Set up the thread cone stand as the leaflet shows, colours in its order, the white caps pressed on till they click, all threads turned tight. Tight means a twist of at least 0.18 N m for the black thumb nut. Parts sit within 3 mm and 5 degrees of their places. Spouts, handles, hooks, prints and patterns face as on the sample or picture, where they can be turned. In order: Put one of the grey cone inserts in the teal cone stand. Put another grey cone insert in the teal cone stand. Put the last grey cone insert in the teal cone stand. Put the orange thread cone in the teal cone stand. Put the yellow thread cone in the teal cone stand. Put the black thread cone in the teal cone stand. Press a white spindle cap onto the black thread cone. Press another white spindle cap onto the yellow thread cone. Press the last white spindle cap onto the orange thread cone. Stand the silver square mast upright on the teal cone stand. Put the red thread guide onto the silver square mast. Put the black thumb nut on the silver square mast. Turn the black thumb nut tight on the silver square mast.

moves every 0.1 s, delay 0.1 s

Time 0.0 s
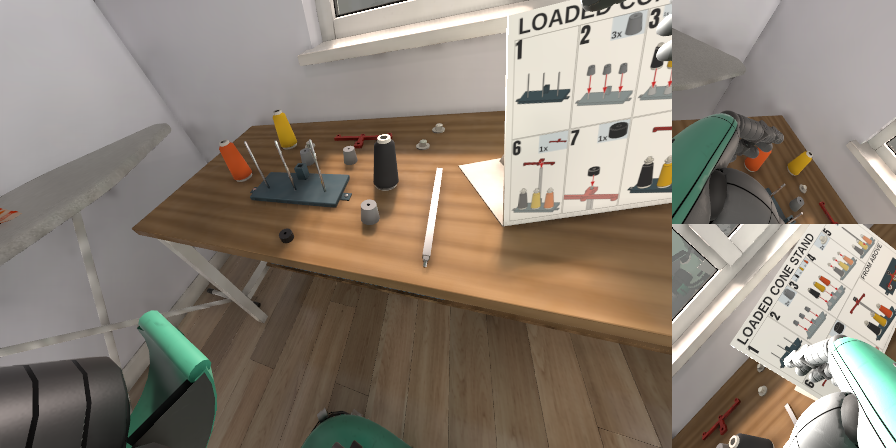C546 R545510294449533580586523545096t515488623i521606624m504606625r487607622l472604602e611533211 L428483296564531571575495434096t515512623i521394624m504394625r487393622l472396602e375541235 E533528

hold
R500496499 L499497499e500497496
R499488498e498490497 L499490497e499491488
R498479497501500499500e496481492 L498481496501500499500e498481482
R498473497e495474489 L498475496e496473480
R499470498e495471489 L498471497501500500500e495467481
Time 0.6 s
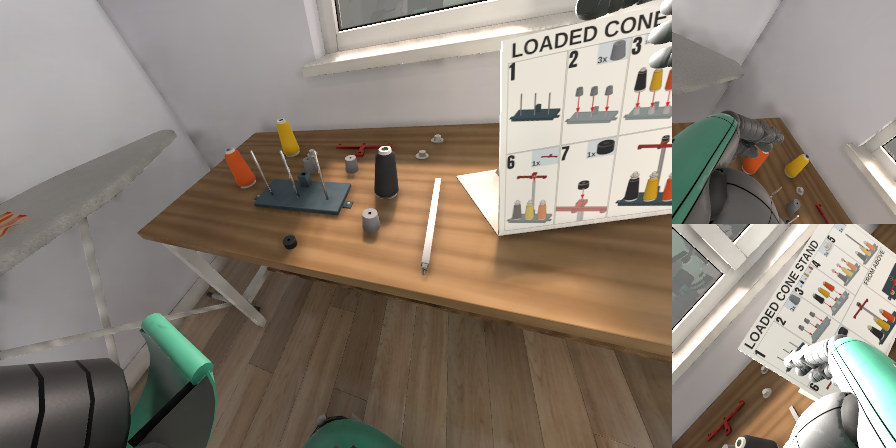C544 R547511296450532580587522545096t515488623i521606624m504606625r487607622l472604602e612535212 L429484298564530570575495434096t515512623i521394624m504394625r487393622l472396602e376544235 E533528

R500474499e495474490 L499473499e495467484
R501477501e495476490 L501476501e495469486
R501477501e495476490 L501477502e495469486
R500478501e495476490 L500477501e497468480
R500479501e495478490 L497474496501500499500e497471478
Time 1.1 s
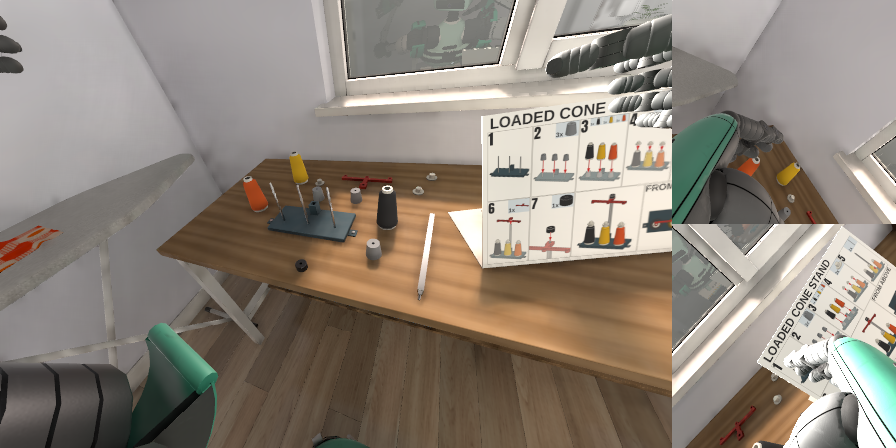C540 R552515303451533581587522544096t515488623i521606624m504606625r487607622l472604602e613538213 L434489307565530570574495433096t515512623i521394624m504394625r487393622l472396602e378543234 E533528

R501482501e495479490 L495473491502500499500e497476483
R501486502500500501500e495481489 L495477491502500499500e497483488
R502495502499500501500e497490492 L497487495501500499500
Re498498498
hold
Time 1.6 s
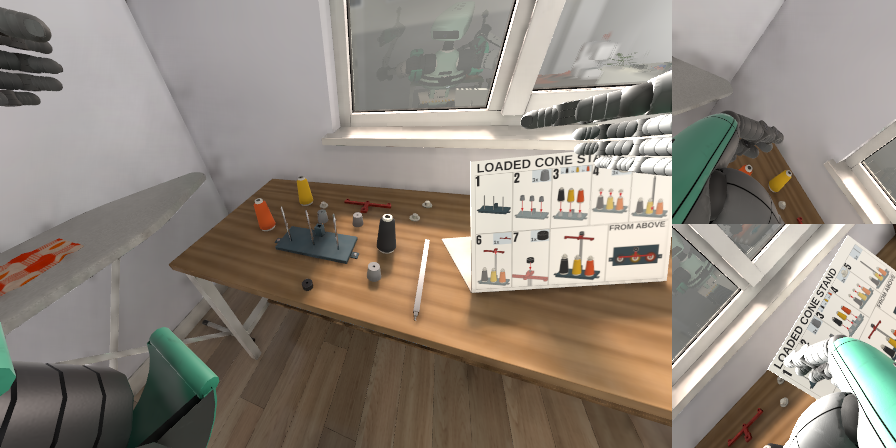C538 R556522308451533581587523543096t515488623i521606624m504606625r487607622l472604602e614543213 L436492309566527570574495432096t515512623i521394624m504394625r487393622l472396602e380547234 E533528

hold
hold
R499498499
hold
R496500500500499503500
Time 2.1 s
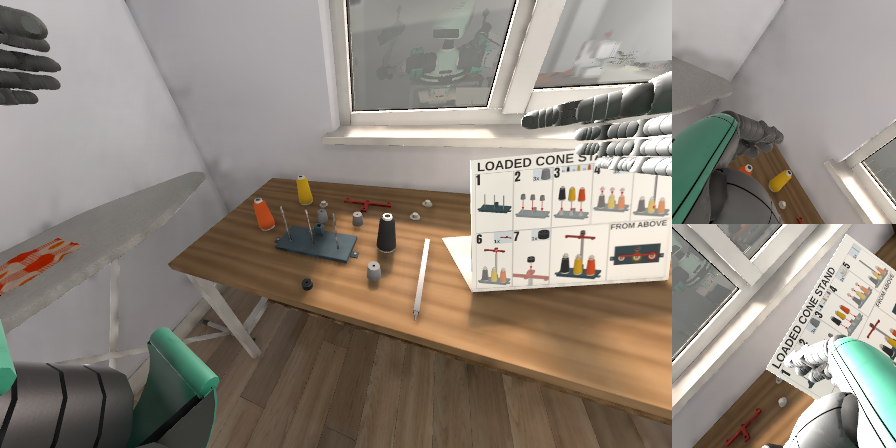C538 R556521308451533581587523543096t515488623i521606624m504606625r487607622l472604602e614543213 L436491309566527570574495432096t515512623i521394624m504394625r487393622l472396602e379546234 E533528

R491502501499497507500e500500500
R485503500499494512500e501500497
R480504499498493518500e501501497
R474505497496491524500e501503497
R470503496495490529500e500503497
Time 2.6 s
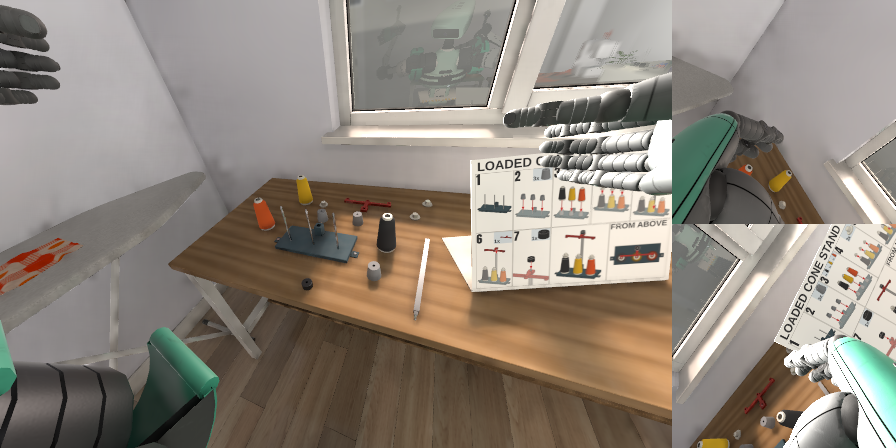C538 R547523308437521575574545550096t515488623i521606624m504606625r487607622l472604602e614543212 L436491309566527570574495432096t515512623i521394624m504394625r487393622l472396602e379546234 E533528

R466500493493489535500e501504495
R464497490490488541500e501504495
R464493488487488546500e501505495
R467486486484489551500e501505494
R472479485480489556500e501505493
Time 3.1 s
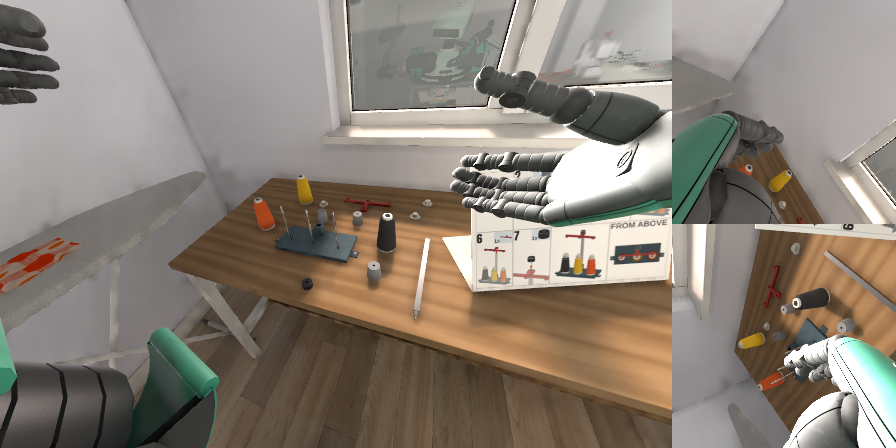C538 R530520303423484562521585548096t515488623i521606624m504606625r487607622l472604602e614545211 L436491309566527570574495432096t515512623i521394624m504394625r487393622l472396602e379546234 E533528

R479474486476490561500e501506492
R488469489472491565500e501506492
R499465493468491567500e500506493
R512465500466491570500e500507492
R524468507464492572500e500508492
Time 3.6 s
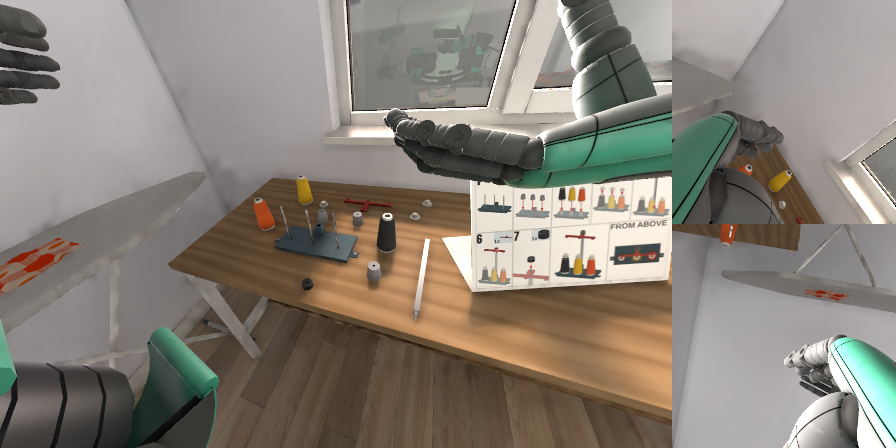C538 R526501299465445575415552498096t515488623i521606624m504606625r487607622l472604602e615548206 L436491309566527570574495432096t515512623i521394624m504394625r487393622l472396602e379547234 E533528

R535475514463492573500e500509493
R545484519463493574500e500509493
R554496524463495574500e500508492
R557509526465497573500e500508492
R559523526467500572500e499507493
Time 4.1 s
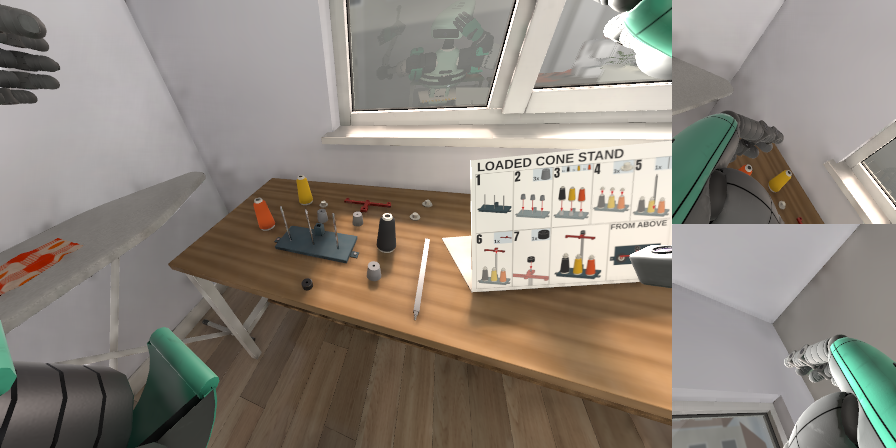C538 R548496308504484599423437493096t515488623i521606624m504606625r487607622l472604602e615550203 L436491309566527570574495432096t515512623i521394624m504394625r487393622l472396602e379546234 E533528

R558536524469503570500e500506493
R555547519471506567500e499505493
R549556513472510563500e500505494
R542560506474513557500e500503494
R535562500476515552500e500503495
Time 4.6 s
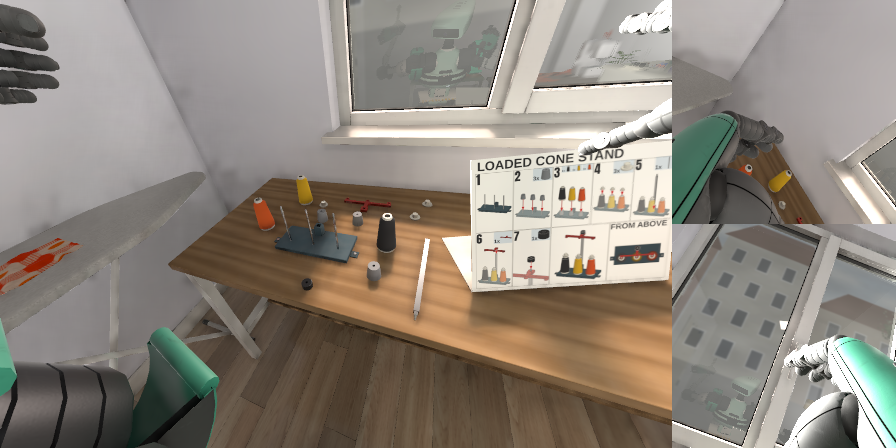C538 R577524317496544590538418542096t515488623i521606624m504606625r487607622l472604602e615553198 L436491309566527570574495432096t515512623i521394624m504394625r487393622l472396602e379546234 E533528

R529561494478517546500e500502495
R522557489479517540500e500502496
R517552485481516533500e500500495
R512544484483515527500e500501497
R508536484485513521500e500501498
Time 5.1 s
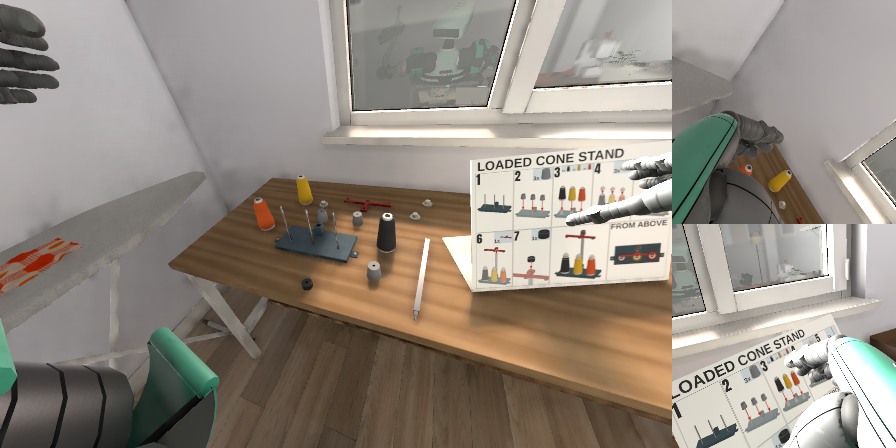C538 R587553311481565574588478541096t515488623i521606624m504606625r487607622l472604602e615554195 L436491309566527570574495432096t515512623i521394624m504394625r487393622l472396602e379546234 E533528

R505528486488511516500e500501500
R504520489492508511500
R502512493495505506500
R501505497497502503500
hold
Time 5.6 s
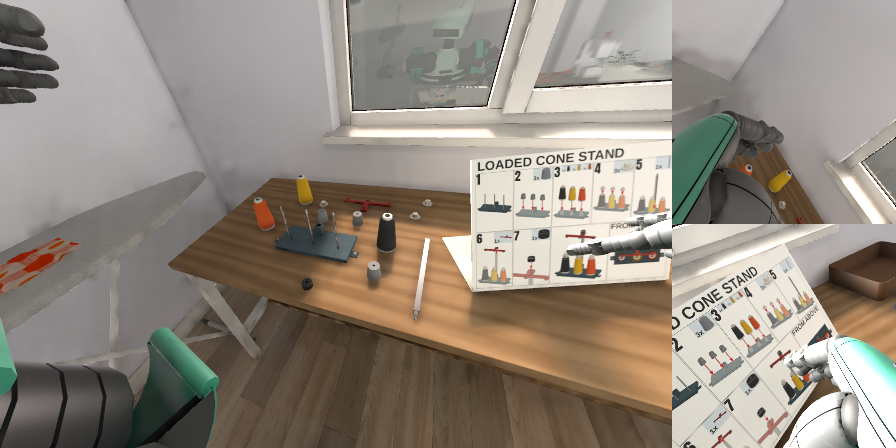C538 R589562306478570567595500531096t515488623i521606624m504606625r487607622l472604602e614555195 L436491309566527570574495432096t515512623i521394624m504394625r487393622l472396602e379546234 E533528

hold
R500499500500500499500
hold
Li501500500r500513502l500503502
Li502500500m501500500r501546492l502524507
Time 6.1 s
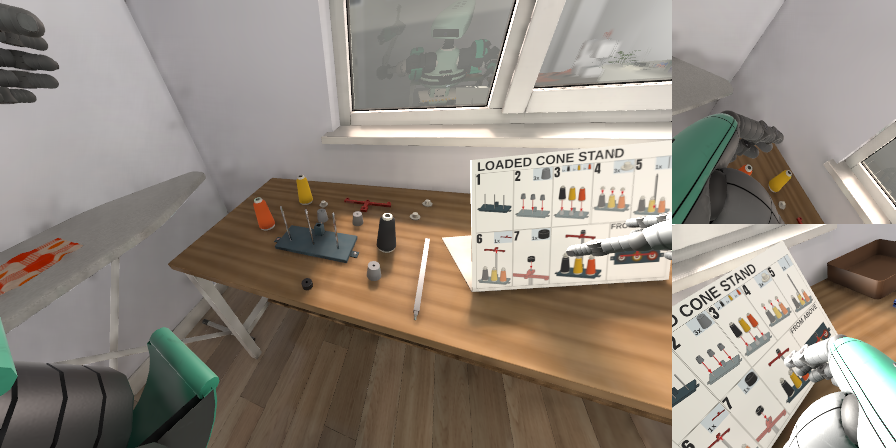C538 R589562306478571567595500531096t515488623i521606624m504606625r487607622l472604602e614555195 L436491309566527570574495432096t515512623i521394624m504394625r487396622l472396603e379546234 E533528

Li502500500m502500500r502561468l506556494
Lr502550450l507561465
Lr501520456l504538454
Lr501504475l501510464
Ll500499488
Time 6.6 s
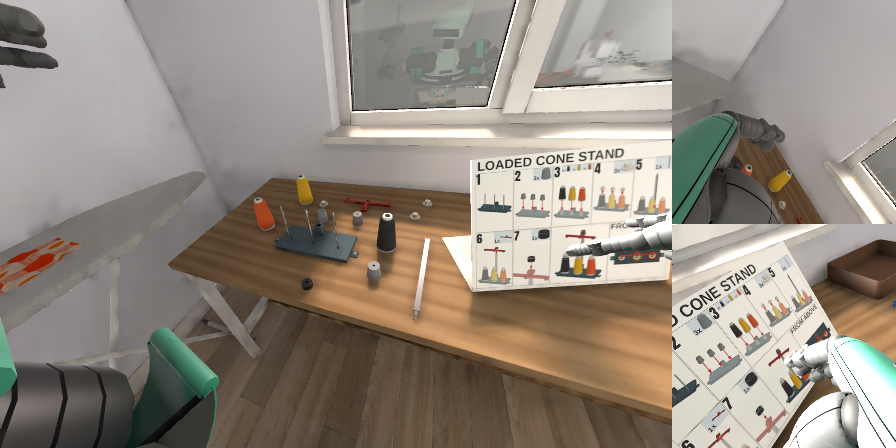C538 R589562306478571567595500531096t515488623i521606624m504606625r487607622l472604602e614555195 L436491309566527570574495432096t515512623i523394624m506394625r489459570l478462565e379546234 E533528

Ll501500498
Lr500500498l501500498
Ri501500500r500487501l500497502 Ll501500498
Ri502500500m501500500r500460494l502476507
Ri502500500m502500500r502439468l506444494 Ll500499499
Rm502500500r503449451l507439465
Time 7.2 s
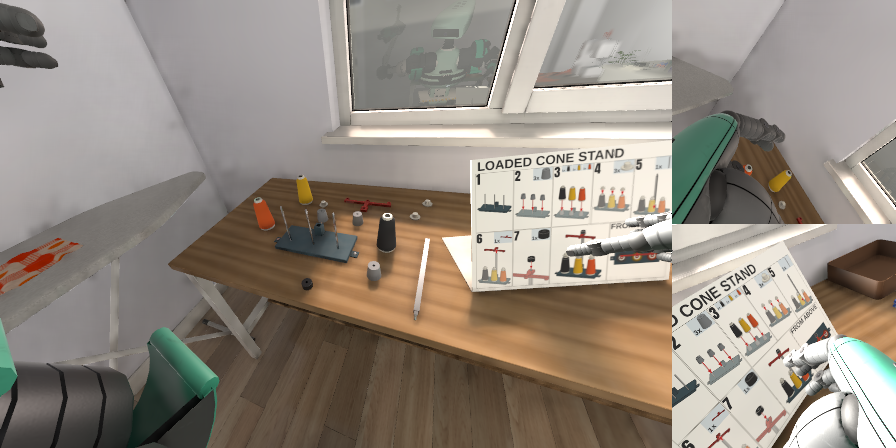C538 R589562306478571567595500531096t515488623i523605624m505606625r487565614l474576609e614555195 L436491309566527570574495432096t515512623i523394624m506394625r490460566l479461561e379546234 E533528

Rr502475453l504462454
Rr501495474l501490464
Rl500500488
Rl501500498 Lt500499500i501503501m500501500
Rr500500499l501500498 L501500504500501500500t500494501i501510501m500507500e499499508
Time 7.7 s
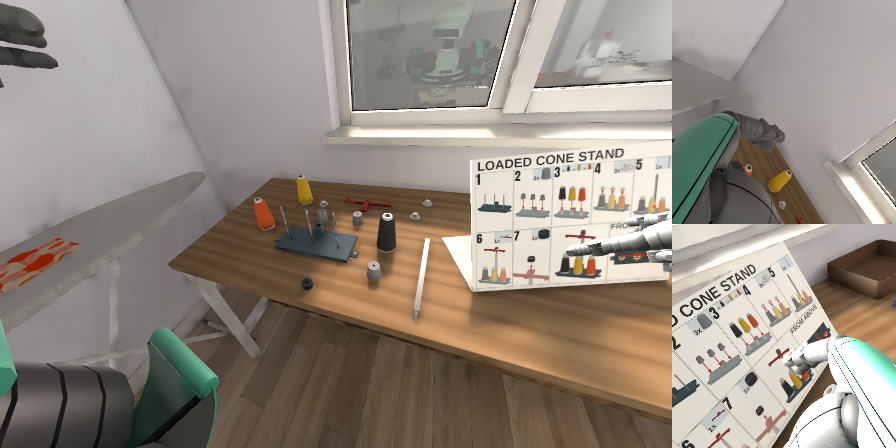C538 R589562306478571567595500531096t515488623i523606624m506606625r490540567l478538563e614555195 L436491309566527570574495432096t515512623i523395624m506394625r490460566l479461560e379546234 E533528

Rl501500498 L504500511499502501500t500488501i500515501m500512500e495499519
L508501521498503502500t500486501i500512500m500512500e494493524
Rl500501499 L512504530496505503500t500488500i500511500m500512500
L515507537494508504500t500488500i500510500m500512500
L516511540491511506500t500494500i500505500m500511500
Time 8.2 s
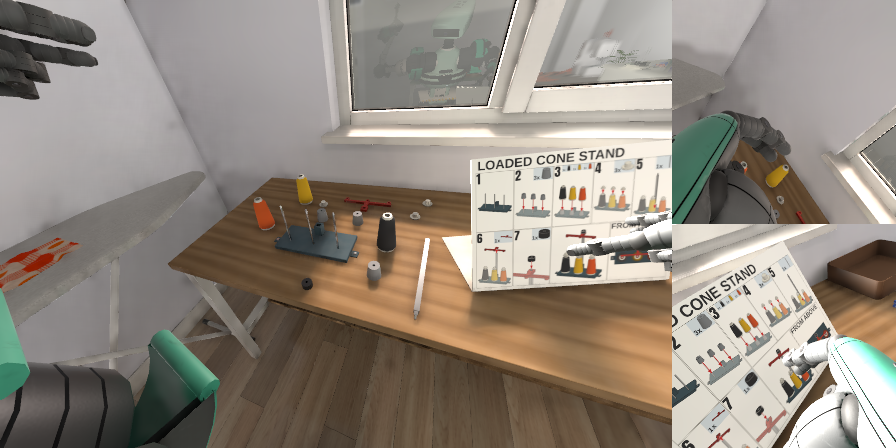C538 R589562306478571567595500531096t515488623i523606624m506606625r490540566l479539560e614555195 L440492318569532565569495428070t515496624i524413626m506410625r490460566l479461560e377543242 E533528

L515514538490512507500t500494500i500504500m500505500
L515517535490513508500t500498500i500501500m501500500
L517522533491514508500t501486499i499507499m500505499r500500499l500500498
L520529532493515509500t500498500i500501500m500502500r500500501l500500499
L522535530496514508500r500500501
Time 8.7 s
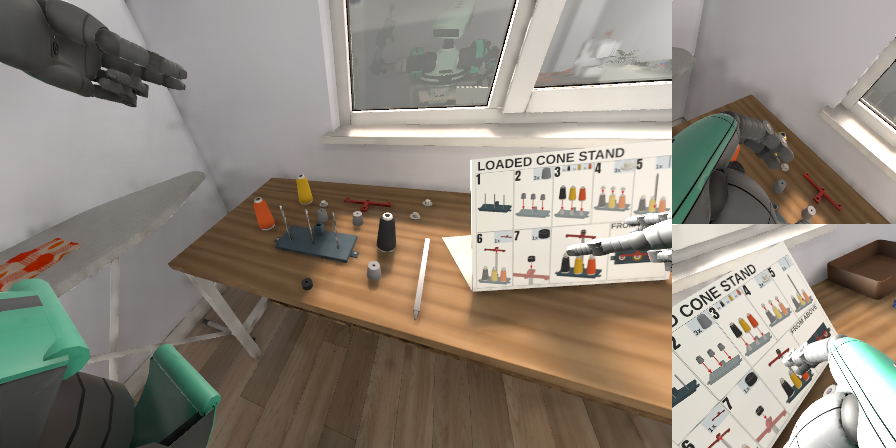C538 R589562306478571567595500531096t515488623i523606624m506606625r490540566l479539560e614555195 L450504338576553538550490414047t516483624i523422625m506420625r490460565l478461559e377534257 E533528

L523538528499513507500r500500501
L523541526502512506500l501500501
L523543524503512506500
L523544521504512505500
L524544519505511503500
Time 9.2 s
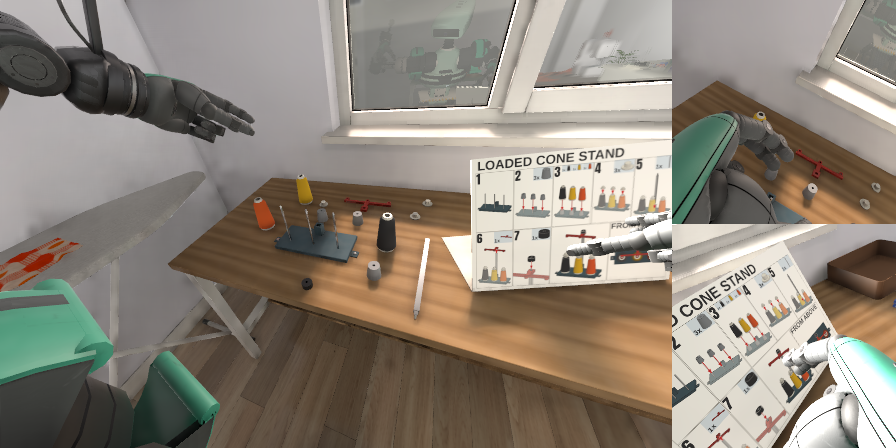C538 R589562306478571567595500531096t515488623i523606624m506606625r490540566l479539560e614555195 L462525350577561521530496405053t515487624i524419626m506419625r490460567l479461560e377533261 E533528

L524546516505510503500
L524547514505509503500
L524547510504508503500
L523548506503508502500
L523549501502507502500
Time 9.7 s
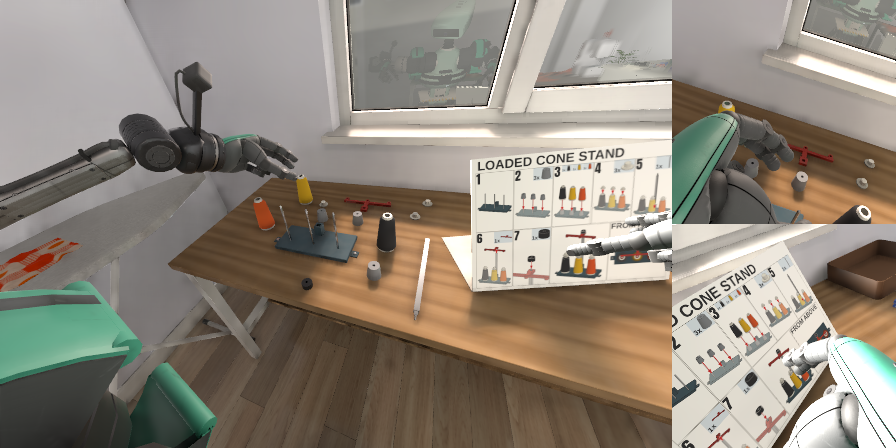C538 R589562306478571567595500531096t515488623i523606624m506606625r490540566l479539560e614555195 L474550356576563513513504401053t515487624i524419626m506419625r490460567l479461560e379531267 E533528

L522549497501505502500
L522548492500504502500e504506516
L521547489499504503500
L521546486499503503500
L521548485498502503500
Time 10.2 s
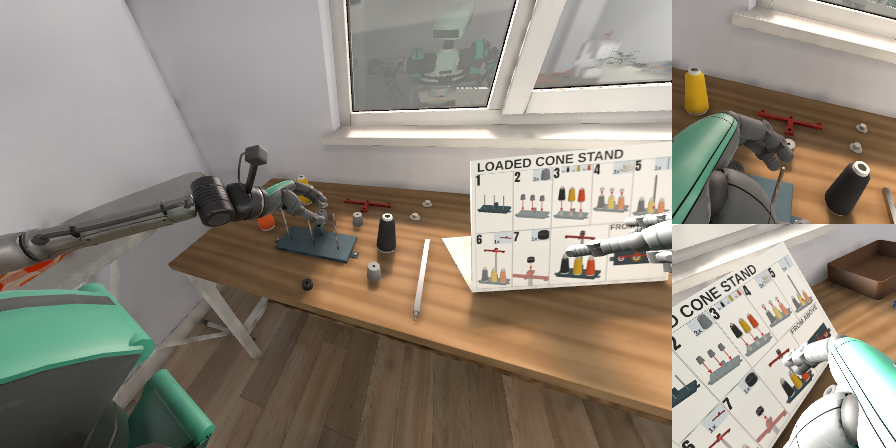C538 R589563306478571567595500531096t515488623i523606624m506606625r490540566l479539560e614555195 L485576352574567506505503400053t515487624i524419626m506419625r490460567l479461560e381534276 E533528

L522546486498502502500
L522544487499503503500
L520538489499503503500
L518531492499502502500
L515522495500502502500
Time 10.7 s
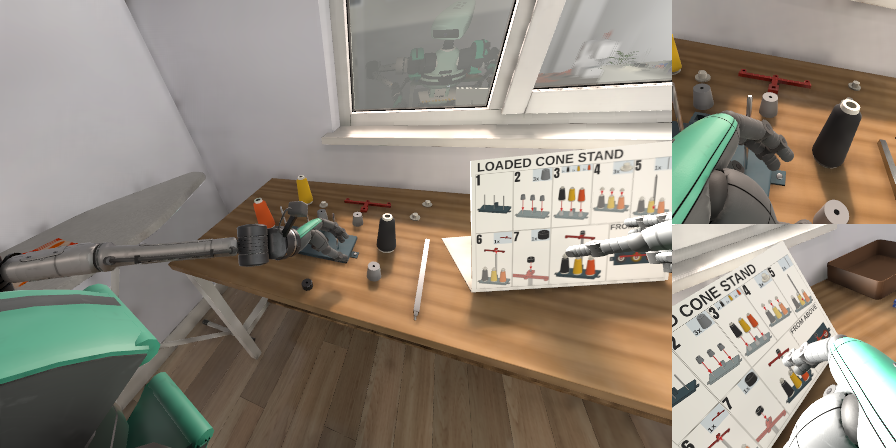C538 R589563306478571567595500531096t515488623i523606624m506606625r490540566l479539560e614555195 L495597346572570500500500400053t515487624i524419626m506419625r490460567l479461560e387538288 E533528

L511514497
L506507499
hold
hold
hold
hold
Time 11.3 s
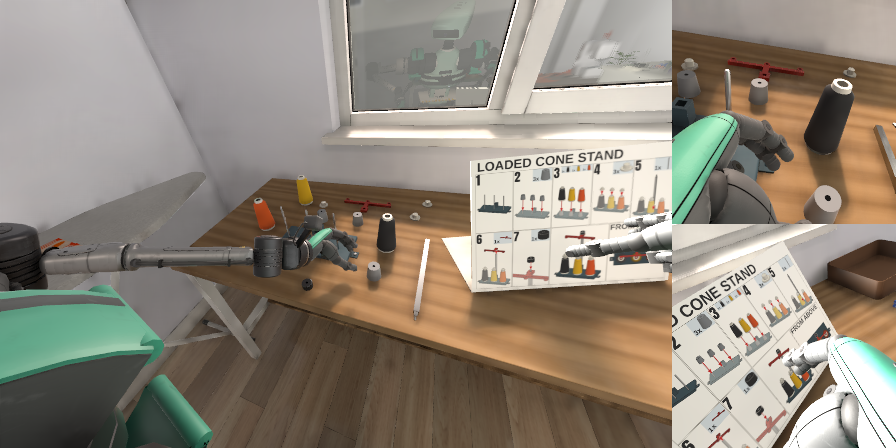C538 R589563306478571567595500531096t515488623i523606624m506606625r490540566l479539560e614555195 L499601345571571500499501400053t515487624i524419626m506419625r490460567l479461560e390539292 E533528

L505504500
L510510500
L516517500
L519520501
L520520500
L518518500
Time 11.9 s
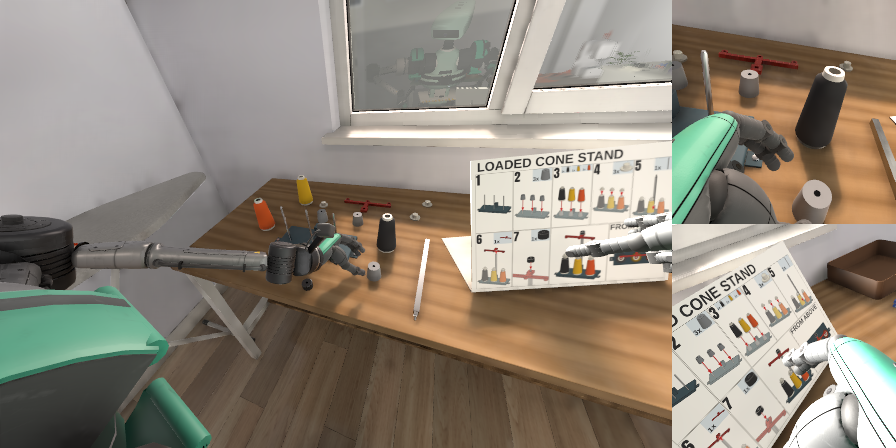C538 R589563306478571567595500531096t515488623i523606624m506606625r490540566l479539560e614555195 L505608345571571500499501400053t515487624i524419626m506419625r490460567l479461560e397542301 E533528

L514514499
L511510499
hold
L502501500
hold
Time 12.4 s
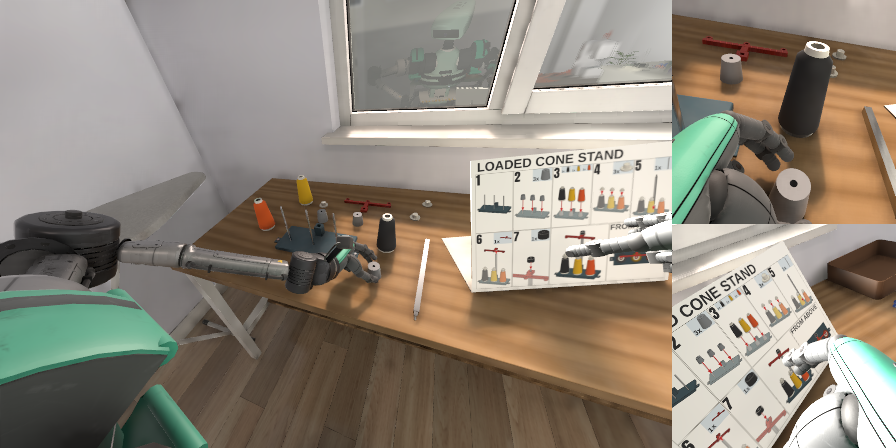C538 R589563306478571567595500531096t515488623i523606624m506606625r490540566l479539560e614555195 L511614345571571500499501400053t515487624i524419626m506419625r490460567l479461560e402545305 E533528

hold
Lt500497500i500503500m500503500
Lt500491500i500508500m500508500
Lt500488500i500512500m500512500
Lt500489500i500513500m500512500
Lt500490500i500506500m500507500
Lt500497500i500506500m500505500
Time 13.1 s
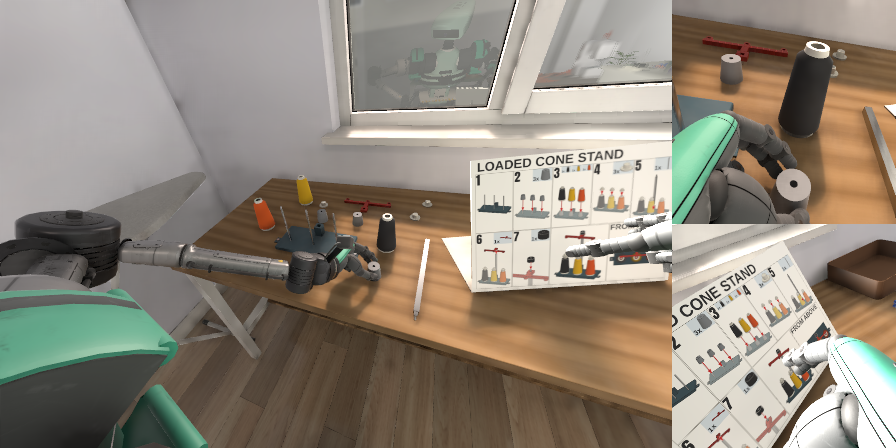C538 R589563306478571567595500531096t515488623i523606624m506606625r490540566l479539560e614555195 L511614345571571500499501400029t515476625i524432626m506431626r490460567l479461560e402545305 E533528

Lt500495499i500503499m500503499r500500499l500500499
Lt501487496i499507498m500507497r500500497l500500497
L500499500t502479494i498509497m500510496
L499494500r500500497l501500497
L496486500500498500500t501479494i499511497m500512496r500500497l501499498
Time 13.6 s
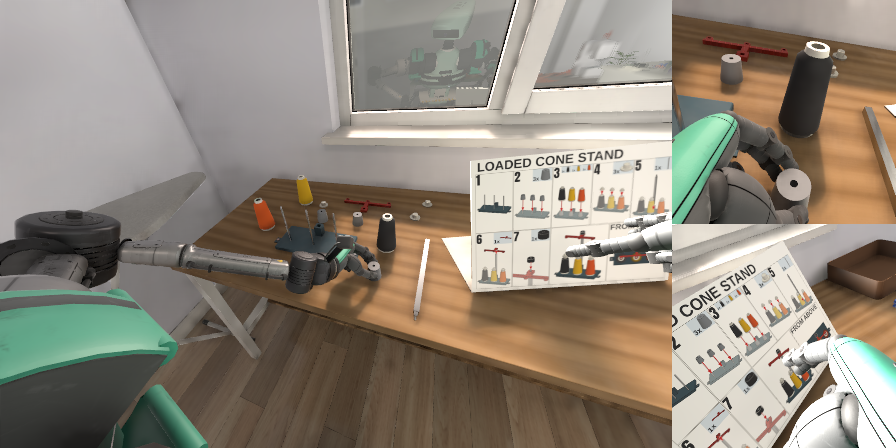C538 R589563306478571567595500531096t515488623i523606624m506606625r490540566l479539560e614555195 L511614345571571500499500400026t516474624i523434625m506433625r490460564l479461557e401545305 E533528

L488478503500497500500r500500497l501499498
L479473505500496500500r500500497l500500498
L467473509500496500500m499511496r500500497l500500498
L458475511500495500500
L453478513500494500500r500499497l500499498
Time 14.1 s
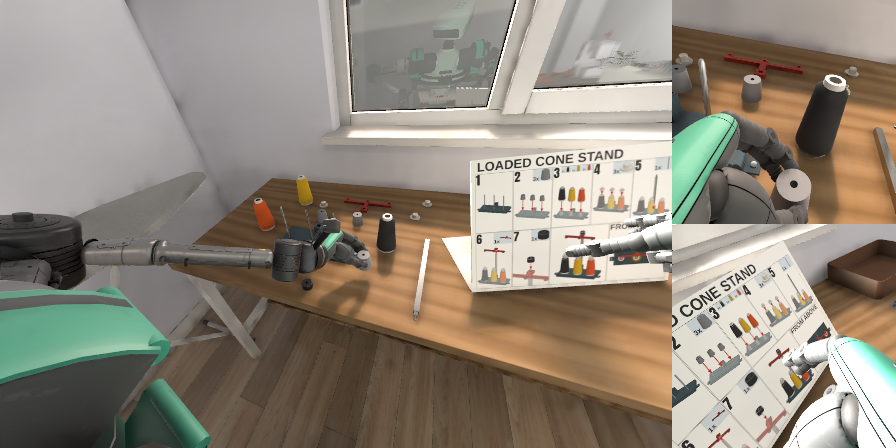C538 R589563306478571567595500531096t515488623i523606624m506606625r490540566l479539560e614555195 L503603347570571503504501400026t515475624i524435625m507433625r490460560l479460554e394540298 E533528

L452479514500493500500e474493461
L453478514500490499500
L455477515500487499500r500499499l500499499
L456476515499485500500
L456475515499484500500
